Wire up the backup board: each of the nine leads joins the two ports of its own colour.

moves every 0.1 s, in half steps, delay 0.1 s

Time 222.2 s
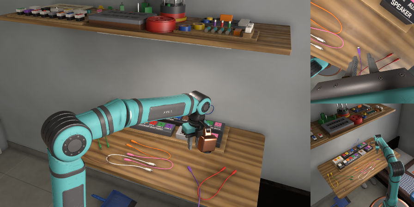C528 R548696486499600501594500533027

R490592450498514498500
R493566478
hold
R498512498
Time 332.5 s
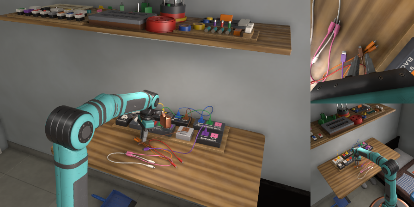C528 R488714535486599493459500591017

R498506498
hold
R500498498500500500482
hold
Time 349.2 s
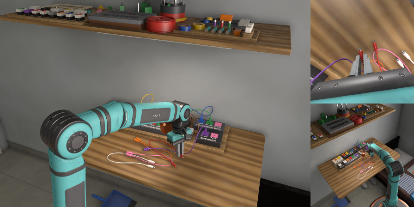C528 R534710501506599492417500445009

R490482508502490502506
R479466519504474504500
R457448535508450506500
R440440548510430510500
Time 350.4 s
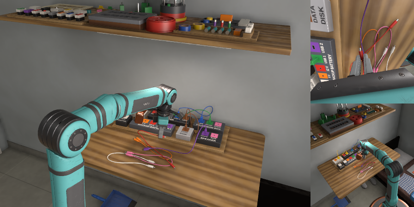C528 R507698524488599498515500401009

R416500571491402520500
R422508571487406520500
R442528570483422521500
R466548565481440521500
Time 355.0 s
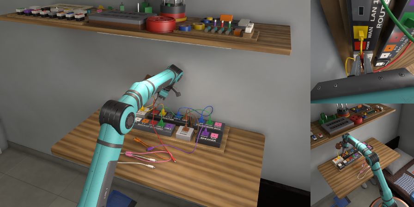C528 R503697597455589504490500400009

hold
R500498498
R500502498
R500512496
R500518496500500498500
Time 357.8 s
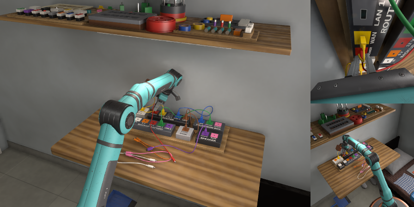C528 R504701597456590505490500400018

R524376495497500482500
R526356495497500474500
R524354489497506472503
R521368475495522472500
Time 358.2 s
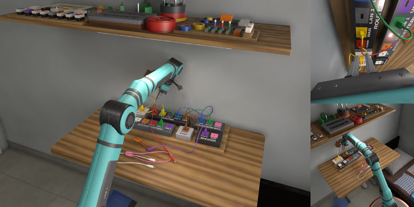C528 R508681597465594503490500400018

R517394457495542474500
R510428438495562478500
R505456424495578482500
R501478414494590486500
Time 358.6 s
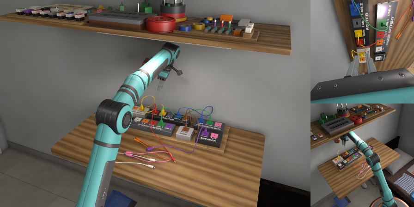C528 R510666592479597506472500404021

R499490410494596488500
R497496406492600490500
R497498404492602492500
R497498402490604494500
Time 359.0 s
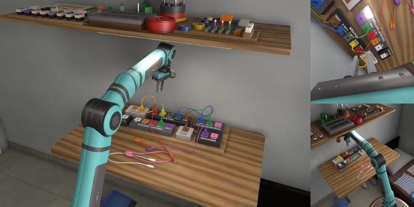C528 R510664576492599510422500437021

R497500402488604494500
R495502402488604496500
R495506402488604498500
R495514400490604500500
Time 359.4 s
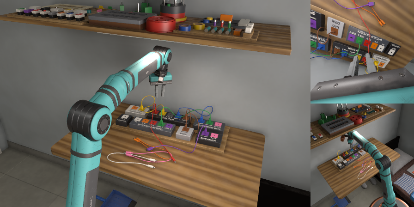C528 R510664560499600506400500492021

R495520402490602502500
R497530408492596502500
R497532420494586502500
R498532438496566500500
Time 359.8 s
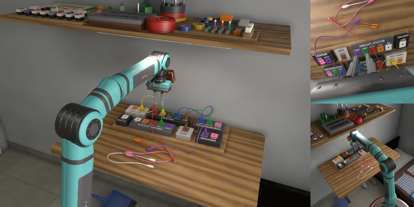C528 R509668545500600501412499547021

R496526454498546500500
R497522468498532500500
R497526470498532500500
R497540458498544502500
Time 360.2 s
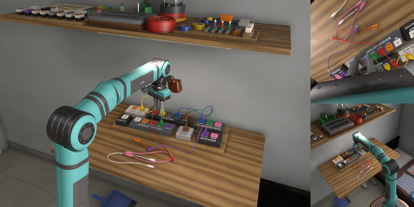C528 R509672538500600500427500569021

R496558446496556506500
R496572440492560512500
R496574448491554516500
R497560462491538518500
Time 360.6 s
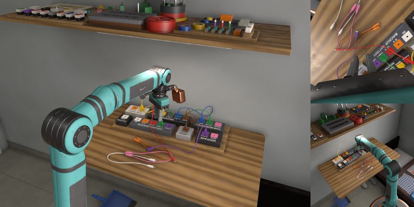C528 R508681530497600499449499586021

R497546474493524516500
R497538482493516516500
R495550482493516518500
R489576480493516520500
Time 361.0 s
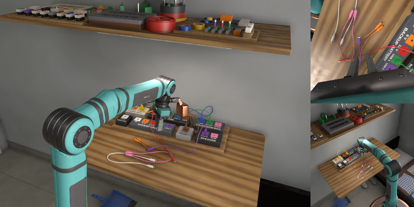C528 R508690525486599495466500594021

R483594481495516520500
R481588485496512514500
R484566489498506508500
R490536492
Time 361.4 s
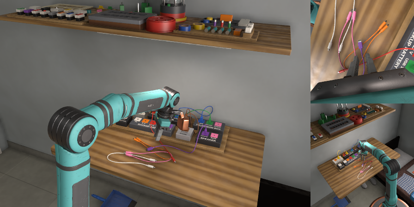C528 R505706522474596494476500597021

hold
R498502498500500500500
hold
hold
R480502495
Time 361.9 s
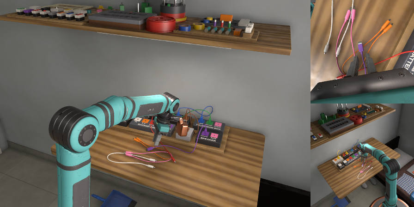C528 R504709522473596493476500597021

R460508489
R439516484
R435520480
R447528486
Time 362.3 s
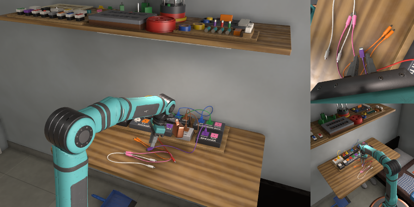C528 R498711520473596493476500597021

R466532489
R488528496
R506520500
R520508503
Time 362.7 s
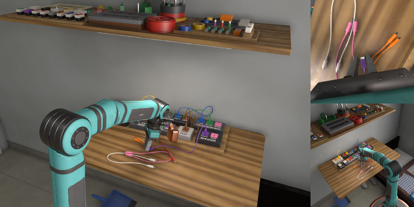C528 R493716519473596493476500597021

R530502505
R532498507
R532498507
R522498505
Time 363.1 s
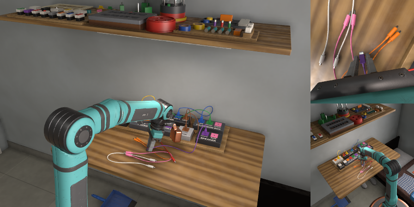C528 R498717520473596493476500597021

R512498502
hold
R500498498
R500498498500500500478
hold
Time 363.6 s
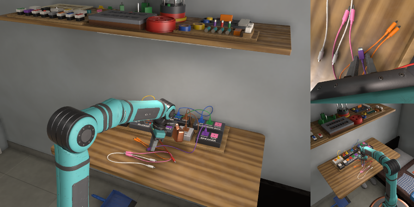C528 R500717520473596493476500597021

hold
hold
R498488498
R498472498
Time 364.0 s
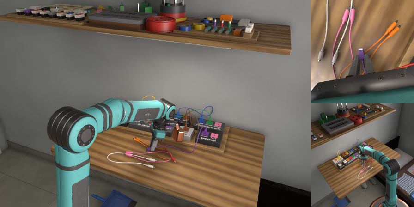C528 R500717520473596493476500597014

R498458500
R500452500
R500460500
hold
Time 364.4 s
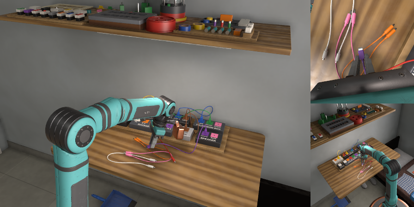C528 R500712521473596493476500597014

hold
R498496498
hold
hold
hold
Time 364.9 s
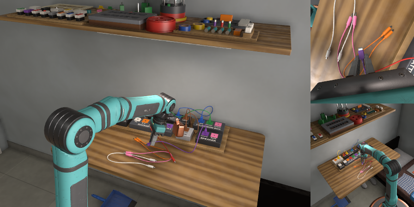C528 R500709520473596493476500597014

R502482502502516492506
R504468506503534484500
R508452510503562474500
R512450514501582470500
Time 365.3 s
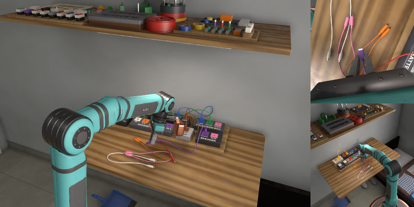C528 R500706521477597497486500599015

R515456518497596468500
R517466517493602470500
R515476518489604474500
R515482518487602478500
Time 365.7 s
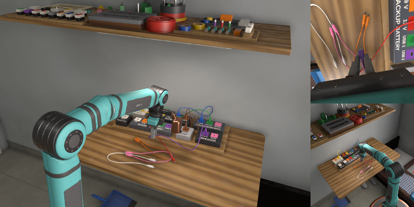C528 R503700524495600502539500592015

R513488516487586482500
R508492512490568488500
R506496506492550492500
R506496506492544494500
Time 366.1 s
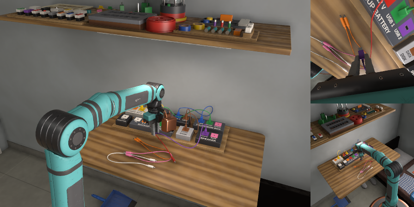C528 R505698527504600495579500561015

R506498508490552494500
R510500514484568493500
R513502520480586495500
R515506528474596495500
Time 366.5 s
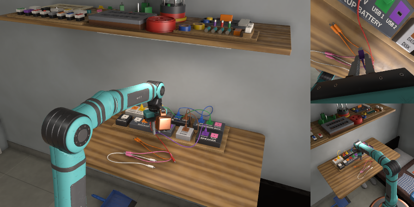C528 R506698528505599487593500536015

R519518535470596499500
R520528543468588501500
R520536545470564503500
R513534542476538505500
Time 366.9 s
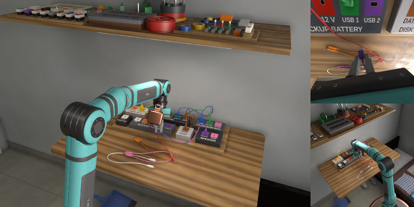C528 R510702536493595469598500479015

R509524528
R502510512494504502500
R500502502
hold
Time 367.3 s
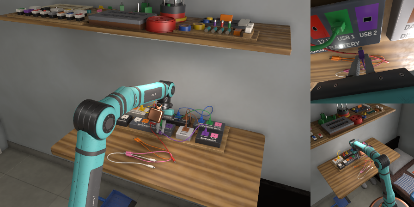C528 R511705539489592464596500472015

R500498498
hold
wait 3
R502496508500500500508
R505496518
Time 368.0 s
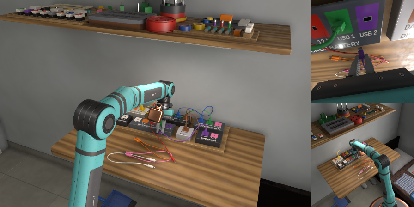C528 R511705539489592464596500472015

R507494524
R507492524
R507490520
R505488518
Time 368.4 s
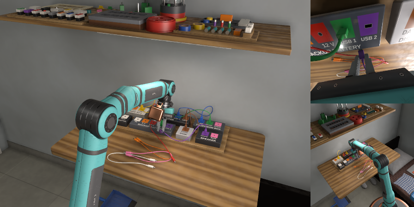C528 R512705543489592463596500472015

R507488520502500498508
R507490520
R502488510
R500486496
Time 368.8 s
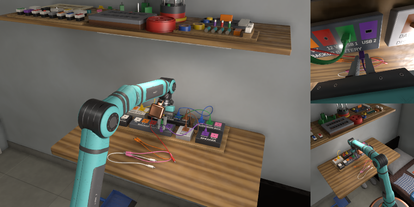C528 R513703546489592463596500472016

R498472490
R498460488
R498464494
hold
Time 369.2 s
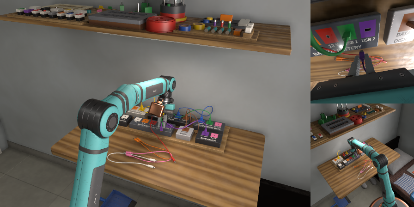C528 R513699545490593464596500472015

hold
R500496498
hold
hold
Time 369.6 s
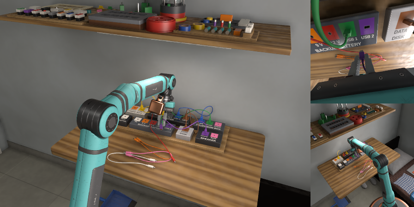C528 R512698545490593464596500472015

hold
R502496500502482500490
R502494502504460500500
R504492504508430500500
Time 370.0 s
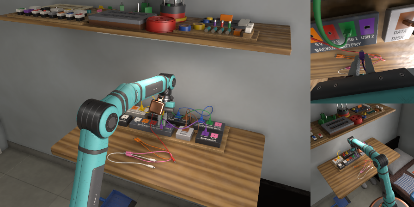C528 R513697545492593464598500480014

R506490504510410500500
R508490506512396500500
R510490508512392502500
R512490508512390504500
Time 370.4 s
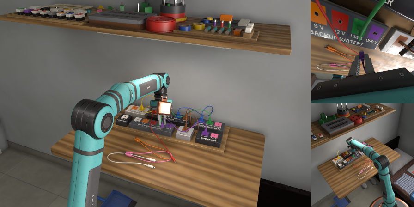C528 R514696546508595469596501526014

R512490510510390506500
R512490510508390506500
R512490512506390506500
R512492514504390504500
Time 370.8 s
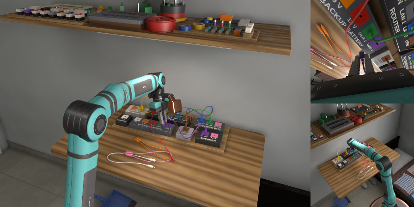C528 R516695548520596483562501578014

R513492516504390502500
R513492518502390500500
R513492518502390496500
R513492518504390492500
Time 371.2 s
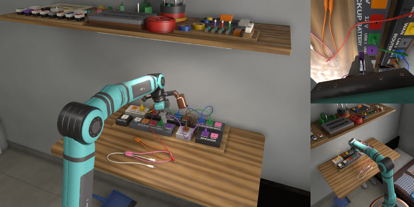C528 R518694551525597500496500600014

R513494520506390488500
R513494520510392486500
R513494518512392486500
R515498518512394488500
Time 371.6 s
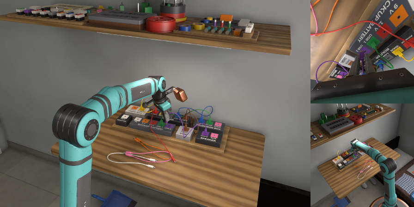C528 R520694554526595517445500583014

R517502517514400490500
R517510517512422494500
R515516518510444496500
R510514512
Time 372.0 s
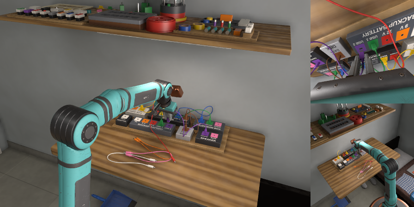C528 R523695558517592535410500544014

hold
R502500500500496500500
hold
hold
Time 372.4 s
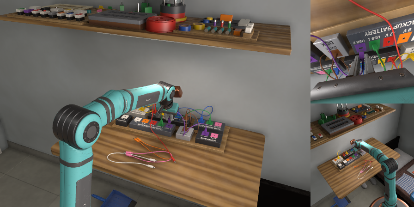C528 R524696559514592538406500535014

hold
R500508498
R500518498
R502522498
R502520500
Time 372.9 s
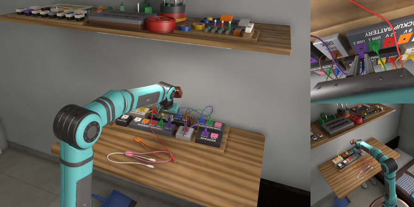C528 R524698559514592537406500535014

R500518500
R500522500
R500530502498500500500
R500536502496500502500
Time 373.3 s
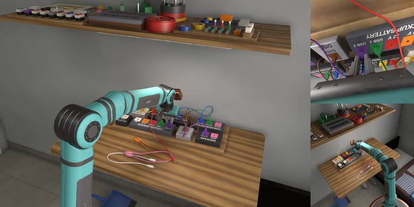C528 R524701559514591538406500535014

R500534502
R500526502
R500510500500500500500
R498498498
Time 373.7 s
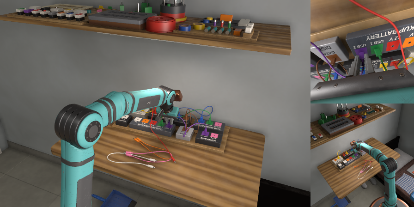C528 R524702559514592538406500535014

R498496498
R498494498
hold
R498494498502500500500
hold
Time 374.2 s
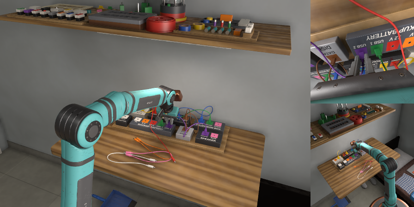C528 R524702559514592537406500535014

hold
hold
R498494498500500500510
R498494498500500500509
hold
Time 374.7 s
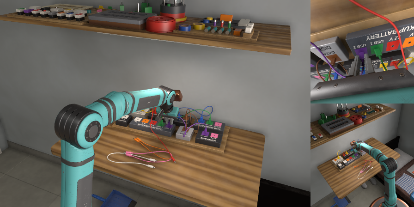C528 R524702559514592538406500535020

hold
R500488494
R498466488
R493432480496500502500
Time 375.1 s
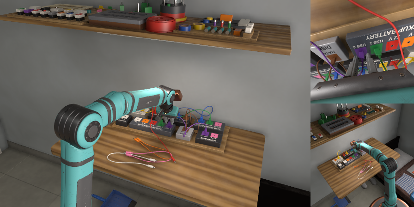C528 R524701559514592538406500535023

R491398474490500504500
R489370472482500507500
R489354472476500509500
R491356464472494509503
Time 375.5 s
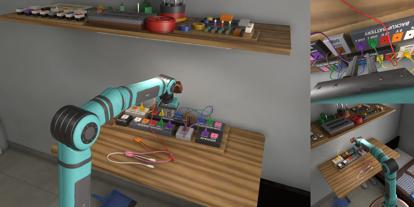C528 R522682555511595530406500535023

R492372450468484509500
R496404442470476509500
R498440442474474507500
R500472450480476507500
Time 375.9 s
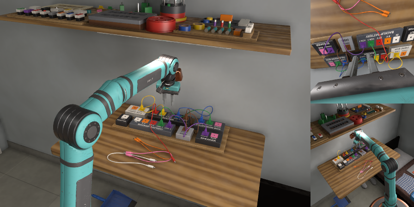C528 R522665547504599515403500525026

R501492458484480505500
R500506450484474503500
R502520430482462501500
R503532414482454501500
